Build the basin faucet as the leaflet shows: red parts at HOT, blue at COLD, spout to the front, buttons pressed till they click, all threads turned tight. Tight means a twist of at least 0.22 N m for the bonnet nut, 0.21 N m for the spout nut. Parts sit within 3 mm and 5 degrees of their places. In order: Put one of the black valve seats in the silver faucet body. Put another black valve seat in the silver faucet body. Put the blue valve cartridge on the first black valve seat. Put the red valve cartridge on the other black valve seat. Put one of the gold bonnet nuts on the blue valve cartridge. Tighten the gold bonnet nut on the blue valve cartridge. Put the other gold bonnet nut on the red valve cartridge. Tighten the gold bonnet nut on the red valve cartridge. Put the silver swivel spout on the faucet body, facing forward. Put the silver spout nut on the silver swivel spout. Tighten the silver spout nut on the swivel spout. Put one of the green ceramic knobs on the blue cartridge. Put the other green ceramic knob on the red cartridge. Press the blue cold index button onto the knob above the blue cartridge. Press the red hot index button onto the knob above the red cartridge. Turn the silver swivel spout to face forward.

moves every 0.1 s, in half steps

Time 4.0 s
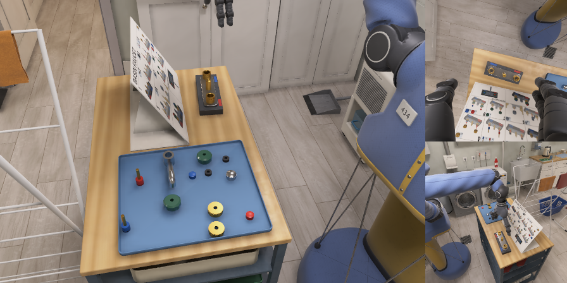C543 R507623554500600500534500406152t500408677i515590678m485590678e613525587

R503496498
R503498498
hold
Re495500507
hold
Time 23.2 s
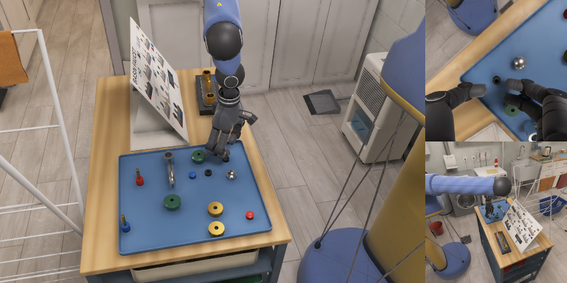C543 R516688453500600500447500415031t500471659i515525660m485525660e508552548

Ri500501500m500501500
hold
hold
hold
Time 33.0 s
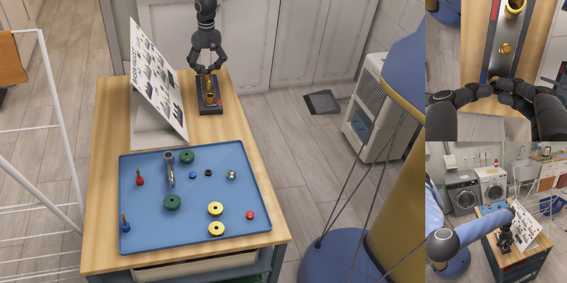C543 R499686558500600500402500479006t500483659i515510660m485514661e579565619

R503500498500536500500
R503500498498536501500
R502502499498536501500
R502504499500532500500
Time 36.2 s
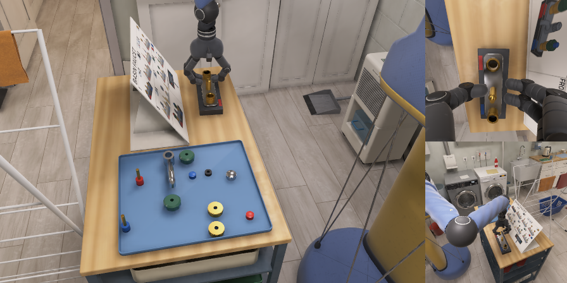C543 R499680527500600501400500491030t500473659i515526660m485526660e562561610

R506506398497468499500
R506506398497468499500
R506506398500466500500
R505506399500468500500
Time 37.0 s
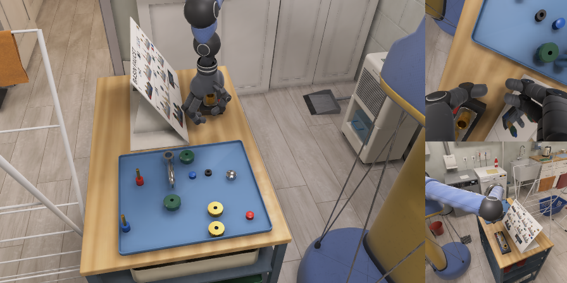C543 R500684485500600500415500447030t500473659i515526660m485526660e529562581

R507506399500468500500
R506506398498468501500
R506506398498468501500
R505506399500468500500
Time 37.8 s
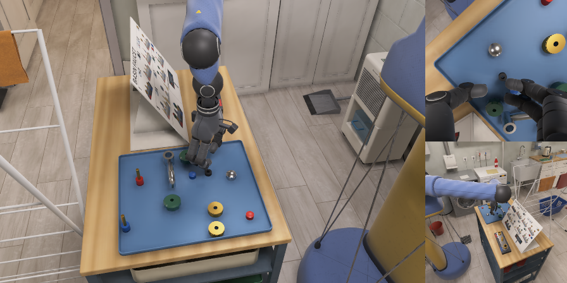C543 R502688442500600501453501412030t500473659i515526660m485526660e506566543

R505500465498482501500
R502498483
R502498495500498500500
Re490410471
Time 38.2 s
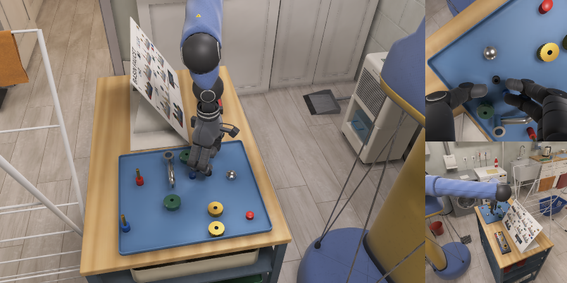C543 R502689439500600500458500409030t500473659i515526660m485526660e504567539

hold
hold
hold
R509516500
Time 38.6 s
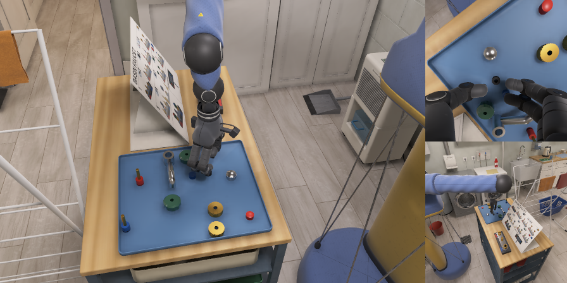C543 R502689439500600500458500409030t500473659i515526660m485526660e503555535

R512534498
R510544497
R504540495
R503530498
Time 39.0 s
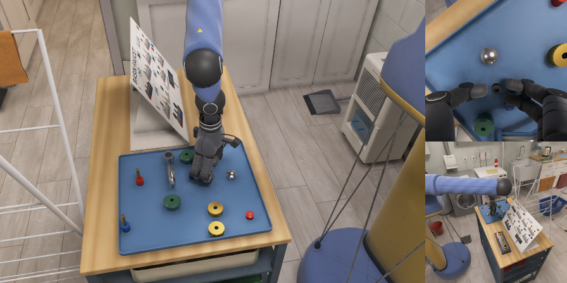C543 R503698438500600500458501409030t500473659i515526660m485526660e502561533

R502516499
R498506501
R495500503e501498506
R493498504
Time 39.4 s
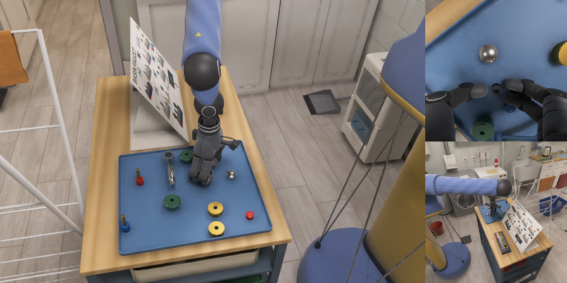C543 R502700439500600500458500409030t500473659i515526660m485526660e502563533

R495498503
hold
hold
R502498499
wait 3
R503496498t500506500i500495500m500495500
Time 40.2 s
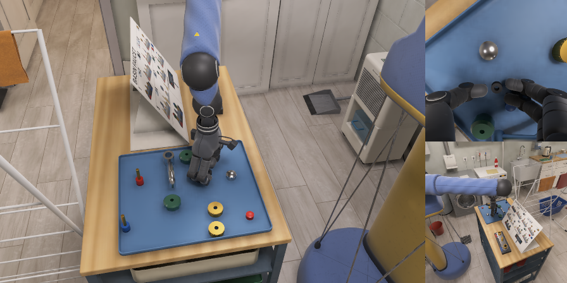C543 R501700439500600500458500409030t500473659i515526660m485526660e502562533

R505496497
R505498497i500495500m500495500
Rt500503500i500495500m500495500
Rt500502500i500495500m500495500
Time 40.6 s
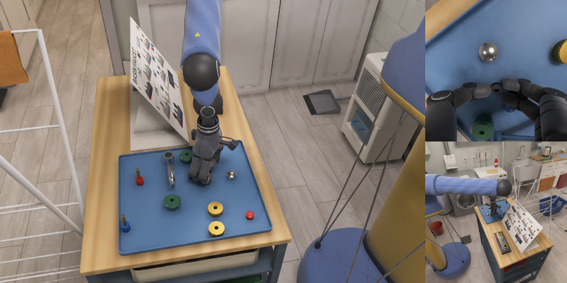C543 R501700439500600500458500409017t500479659i515519660m485519660e502563533

Rt500503500i500495500m500495500
Rt500503500i500495500m500495500
Rt500504500i500495500m500495500
Rt500504500i500495500m500495500
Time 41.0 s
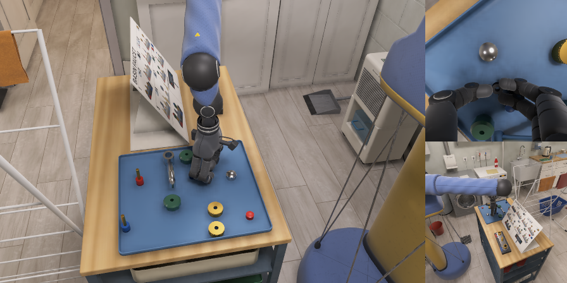C543 R501700439500600500458500409009t500483660i515514661m485514661e502563533

Rt500499500i500495500m500499500
Rt500499499i500494499m500500499
Ri500494499
Rt500503498i500498498m500498499
Rt500505498i500498498m500497499
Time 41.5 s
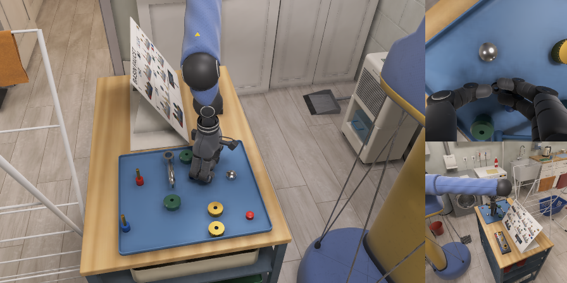C543 R501700439500600500458500409009t500481659i515511661m485514660e502562533

R504496500
R503488498
R502480499t500503499
R503466501i500498499
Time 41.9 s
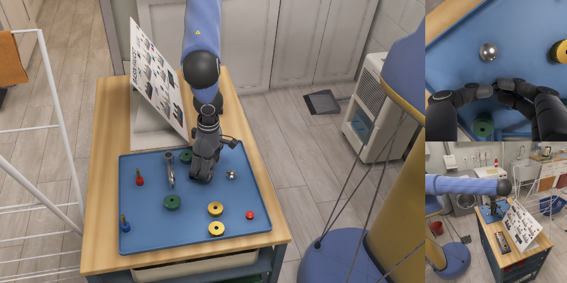C543 R501698439500600500458500409008t500482659i515512661m485514660e502561533

R504456507500498500500
R502450529500486500500e513466536
R500450553500474500500
R500460573500464500500
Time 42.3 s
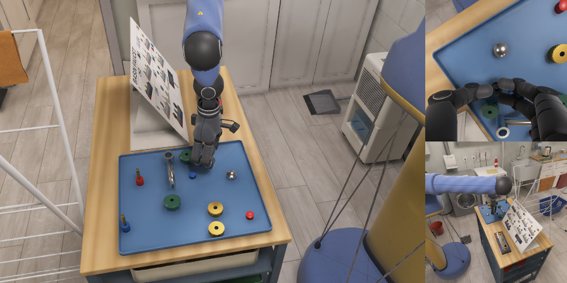C543 R501688445499600500468500405008t500482659i515512661m485514660e505554541

R504470588502454499500
R502478593502450499500t500504498i500497498e544482586
R503484590502450499500e547484588
R503484590502452499500e552492588
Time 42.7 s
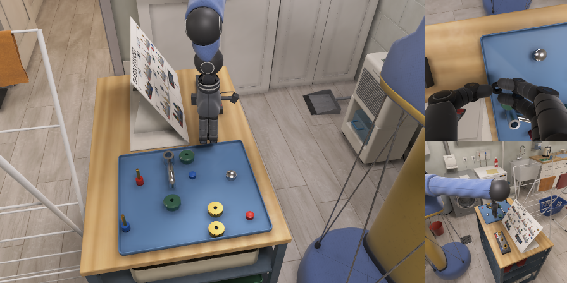C543 R502684465500600500503500400008t500482659i515512661m485514660e515551561

R502484593502452499500e557496589
R502488593502450499500e560498586
R501486591500450500500e563500579
R504486592503452501500e565504578
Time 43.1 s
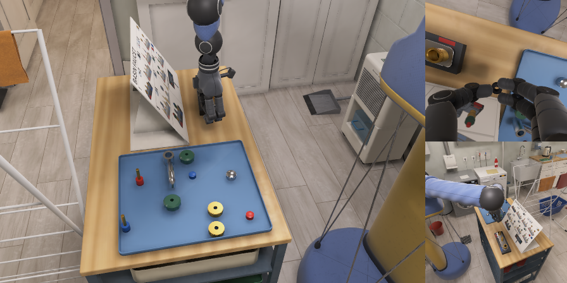C543 R502681486500600499540499408008t500482659i515512661m485514660e529549580

R504486592503452501500e568510576
R502486593502450499500e572510574
R501486591502450499500e575514572
R502486584501450502500e571514561
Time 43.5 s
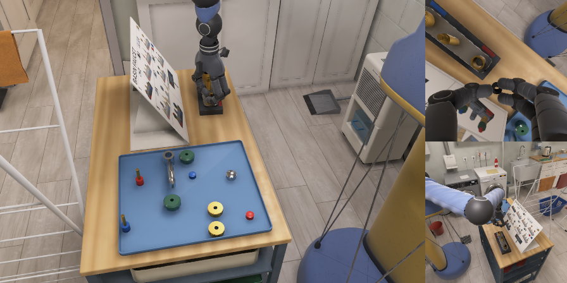C543 R502679504500600499568499426008t500482659i515512661m485514660e545552596

R505488573503452501500e562514552
R502490552503462501500
R502496531502472499500
R502506515502486499500
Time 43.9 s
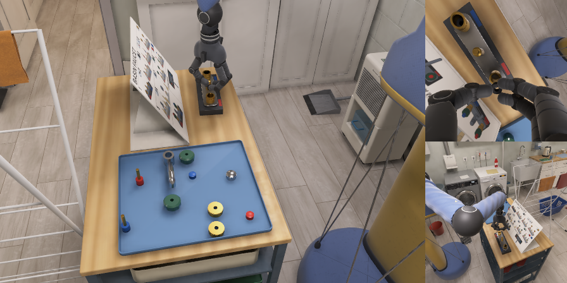C543 R502678519500600499589499454008t500482659i515512661m485514660e555554605

R502514503
R503516498t500503499e497516499
R503514498501500502500i500498499e501516502
R504510500e505510504
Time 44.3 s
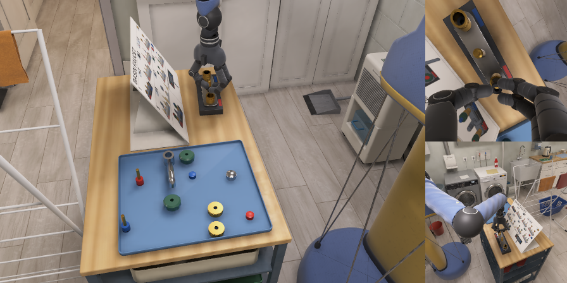C543 R502681520501600500589500455008t500482659i515512661m485514660e555556605

R503506498
hold
R501498497
R502498499
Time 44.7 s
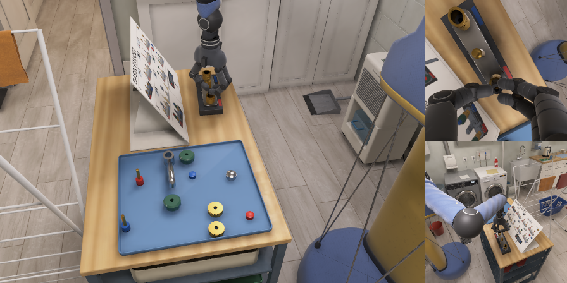C543 R502683520500600500589500455008t500482659i515512661m485514660e554557604

hold
hold
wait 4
R502504499
R503512498
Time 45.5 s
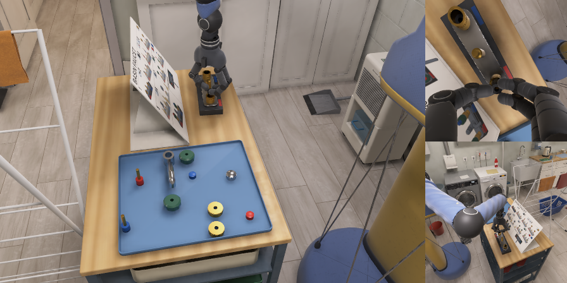C543 R502683520500600500589500455008t500482659i515512661m485514660e554557604

R503512498
R502510499500502500500
R502506499500516500500
R502504499500530500500
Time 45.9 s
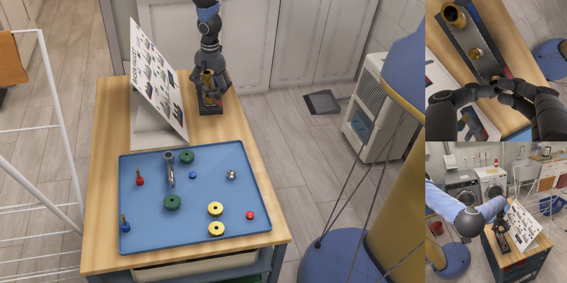C543 R502686520500600500587500451008t500482659i515512661m485514660e553558604

R502500499498536501500
R503500498498536501500
R504500500500536500500i500497498
R502502499500536500500t500504498
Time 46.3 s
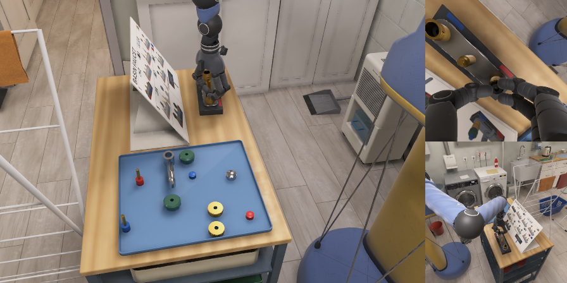C543 R502687520500600500570499429007t500482659i515512661m485514660e554559604

R502502499501536502500e498498497
R503502498501532502500
R503502498500520500500
hold
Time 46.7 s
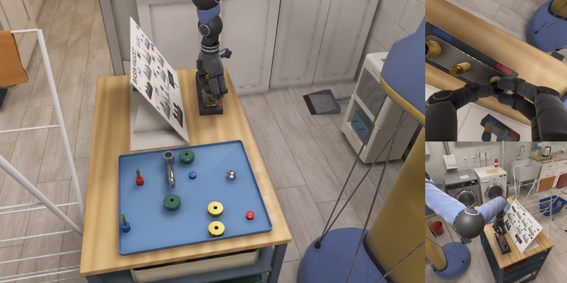C543 R502688520500600500553500415008t500482659i515512660m485514660e554558604

hold
R502496499500484500500
R502492499500468500500
R503488498500462500500
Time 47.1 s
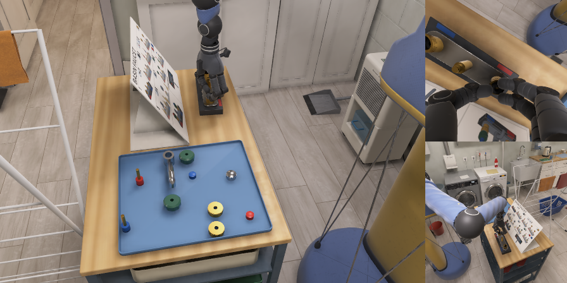C543 R502687520500600500562500421008t500482659i515512660m485514660e554558604

R503484498500464500500
R503484498500464500500
R503484498500464500500
R502486499502464499500
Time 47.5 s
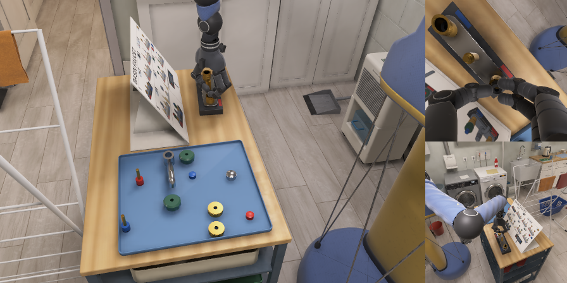C543 R502685520500600499581500442008t500482659i515512660m485514660e555558605

R502486499502466499500
R502490499500480500500
hold
Ri500498499
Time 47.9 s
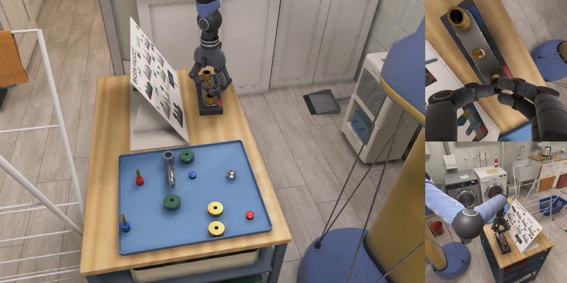C543 R502683520500600500589500455008t500482659i515512660m485514660e555558605

Rt500503499
hold
hold
R503490498e504496502
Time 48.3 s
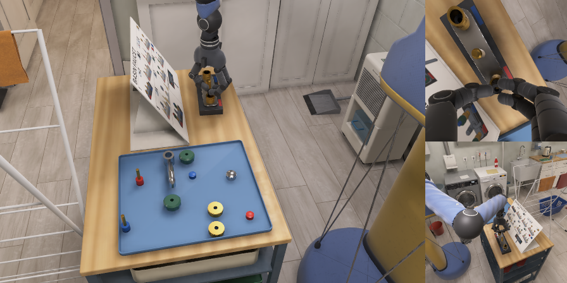C543 R502683520500600500589500455008t500483659i515512660m485514660e555558605

R503482498e504492502
R503480498
R502480496
R501480497
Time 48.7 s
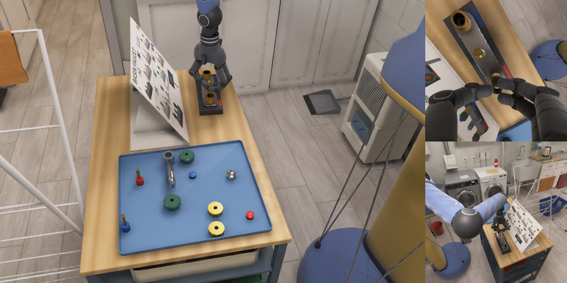C543 R502680520500600500589500455008t500483659i515512660m485514660e555556605

R502482499
R504498500
R503512498
R502516499
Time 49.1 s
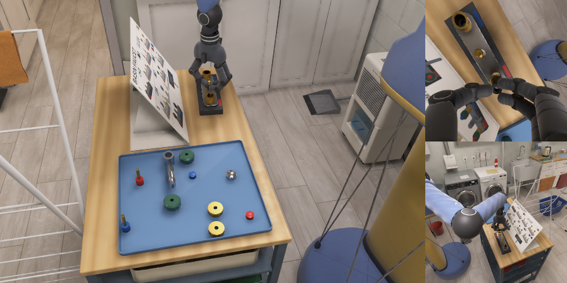C543 R502679520500600500589500455008t500483659i515512660m485514660e555557605

R502514499
R503510498
R503506498
R503502498
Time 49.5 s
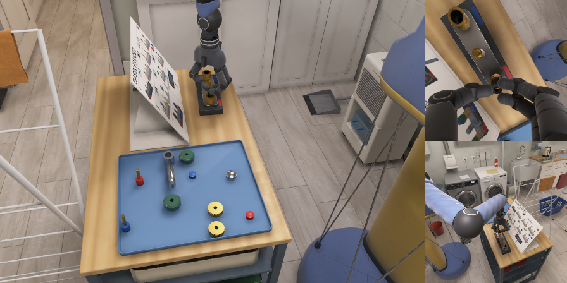C543 R502683520500600500589500455008t500482659i515512660m485514660e555557605

hold
R502498499
hold
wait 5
R504504500
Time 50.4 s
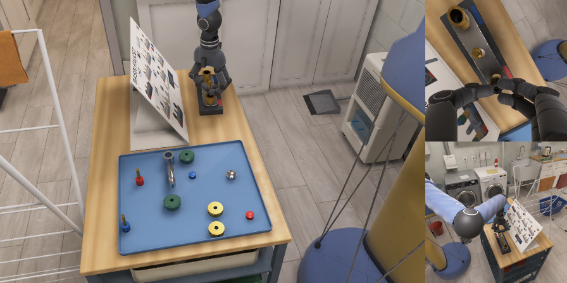C543 R502683520500600500589500455008t500482659i515512660m485514660e554557604

R504510500
R504512500
R502510499501502502500
R502506499501514502500
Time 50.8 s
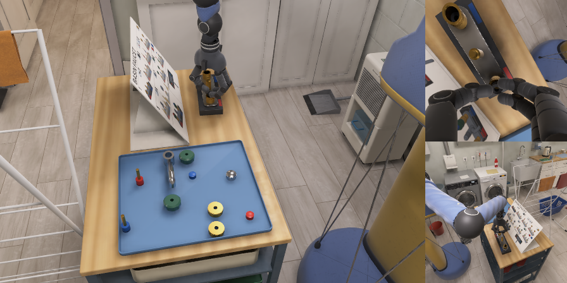C543 R502686520500600500589500454008t500482659i515512660m485514660e554558604

R502502499500528500500
R503500498500536500500
R503500498498538501500t500503498e502498499
R502500499498536501500i500497499
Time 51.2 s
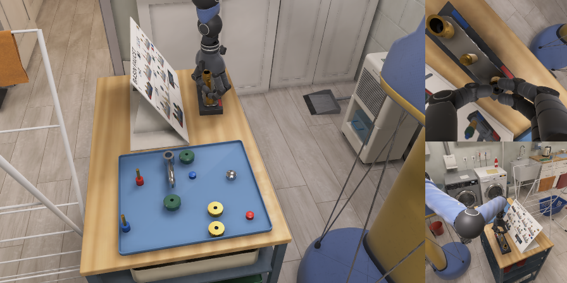C543 R502687520500600500575500434007t500482659i515512660m485514660e554558604

R502500499500536500500t500504498
R503502498500536500500
R503502498500534500500
R504502500500520500500
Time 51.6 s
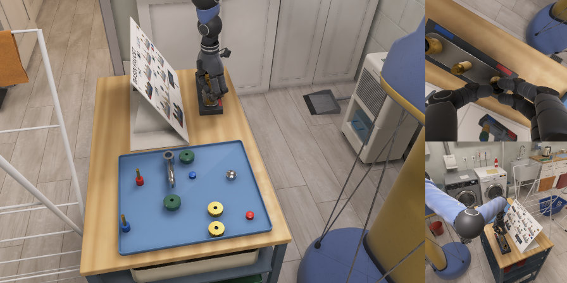C543 R502688520500600500554500416007t500483659i515512661m485514660e554558604

hold
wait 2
Rt500501499i500500499m500499499
Rt500498499i500505499m500504499
Rt500495500i500509500m500507500
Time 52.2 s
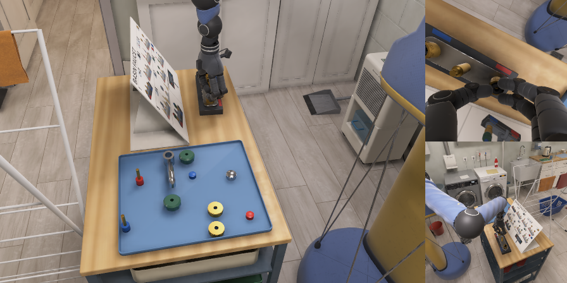C543 R502688520500600500552500415008t500482658i515513660m485514660e554559604

Ri500509500m500507500
Rt500495501i500508501m500507501
Rt500496501i500506501m500505501
Rt500496501i500505501m500504501
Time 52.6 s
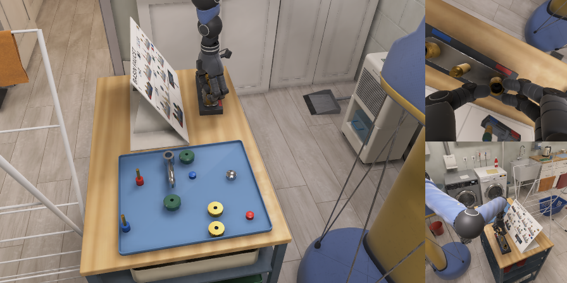C543 R502688520500600500552500415020t500478658i515521659m485521659e554559604

Rt500497502i500502501
Ri500499500m500500501
R502498499i500498500m500498500
Ri500498500
Rt500498502
R502496499i500499500
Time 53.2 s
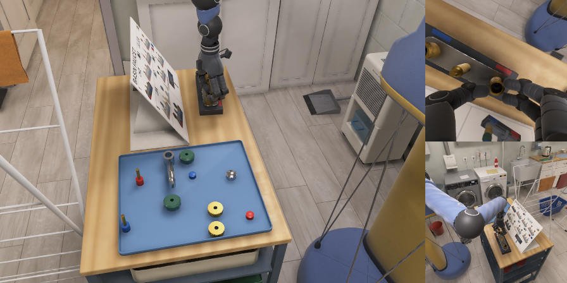C543 R502688520500600500552500415022t500477658i515522660m485521660e554559604

R502482499t500498503
R503468498
R503462498t500501500
R503468498t500502498
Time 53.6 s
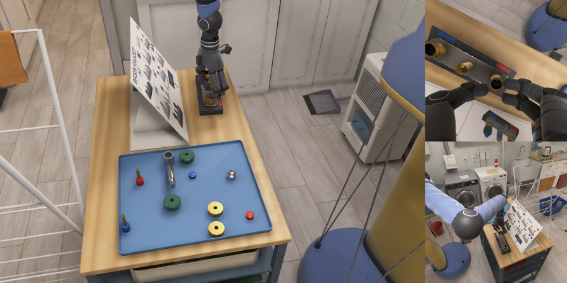C543 R502683520500600499552499415023t500475661i515521660m485521660e555558605

R503480498
hold
hold
R502498499
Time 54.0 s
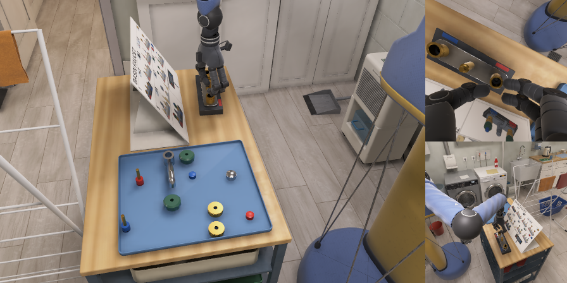C543 R502681520500600500552499415021t500477659i515521660m485521660e556558605

hold
hold
hold
Rt500492507i500508507m500508507
Rt500474518i500529518m500529518
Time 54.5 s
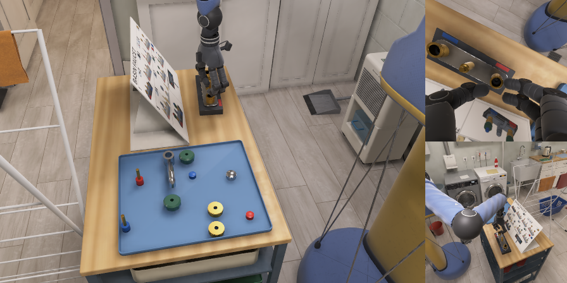C543 R502681520500600500553499415029t500473663i515525664m485525664e556558605

Rt500447520i500547519m500547519
Rt500442511i500554511m500554511
Rt500460501
Rt500479496i500519498m500519498
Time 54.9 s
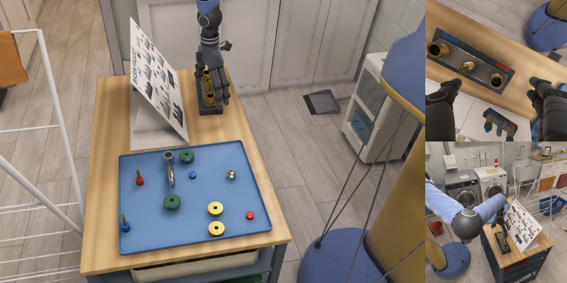C543 R502681520500600500553499415146t500413679i515582680m485582680e556558605

Ri500511497m500511497
hold
R502494499t500503499i500498499m500498499
R502478499t500512500i500488500m500488500
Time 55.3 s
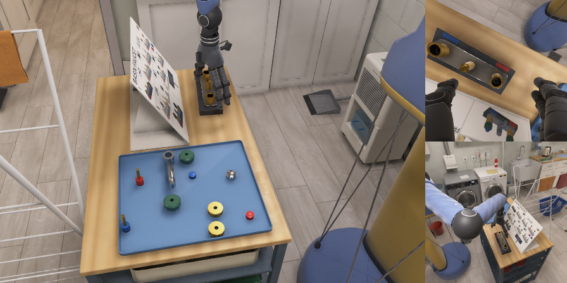C543 R502680520500600500553499415152t500411677i515586678m485586678e556558605

R503460494t500512500i500488500m500488500
R502452471t500511500i500489500m500489500
R498456444t500507500i500489500m500489500e459472468
R496474415t500506500i500489500m500489500
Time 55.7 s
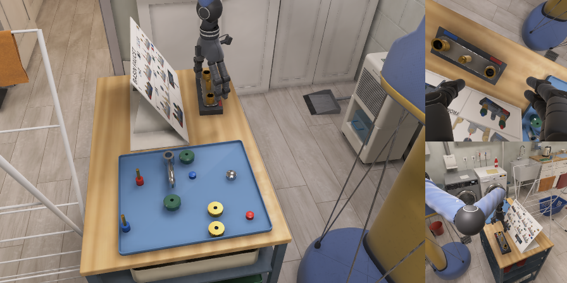C543 R502671512500600499553500415122t500425677i515570678m485570678e552554603

R495490397t500506500i500489500m500489500
R496500392t500507500i500489500m500489500
R496500395t500508500i500489500m500489500e424484421
R496500395t500508500i500489500m500489500e427484419
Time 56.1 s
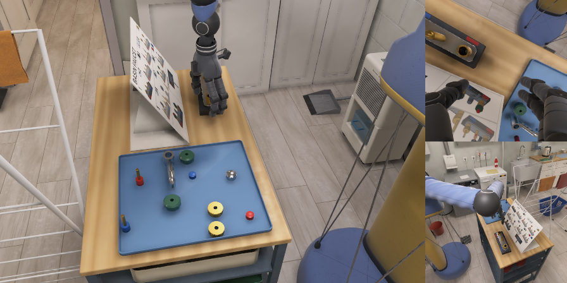C543 R500672489500600500552500415101t500433677i515557678m485557678e534549586

R497500396t500509500i500489500m500489500e431490415
R497502394t500509500i500488500m500488500e434492411
R495504393498502501500t500509500i500488500m500488500e439498413
R486502393t500509500i500488500m500488500e442500406
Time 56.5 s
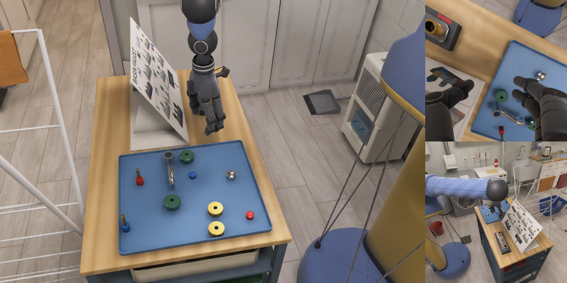C543 R498673465500600500552500414076t500444677i515543678m485543678e518547565

R478502395t500509500i500488500m500488500e448500408
R471502399t500510500i500488500m500488500
R464500403t500511500i500489500m500489500
R455500404t500512500i500494500m500494500
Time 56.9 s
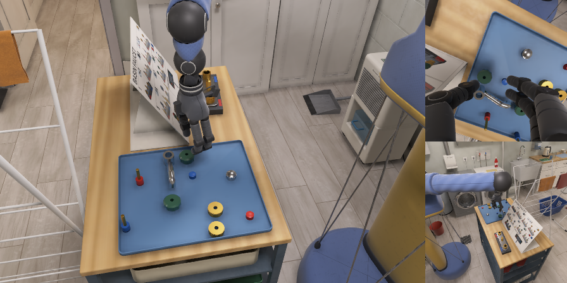C543 R490674443500600500552500414051t500456677i515530678m485530678e507546543

R448502408t500513500i500496500m500496500e467504409
R442502413t500513500e472502415
R437502416t500504499i500496499m500496499e476506417
R438502418t500511496i500490497m500490497e479512413
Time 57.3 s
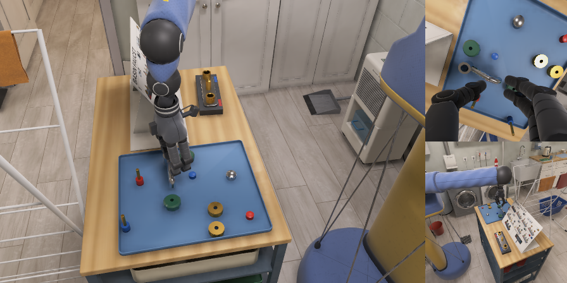C543 R476675424501600500552500414035t500468677i515526678m485526678e500547523

R437502416t500505498i500497499m500497499e481514410
R437502416t500511498i500495499m500495499e485512408
R435500417t500499502i500505502m500505502
R436502419t500497502
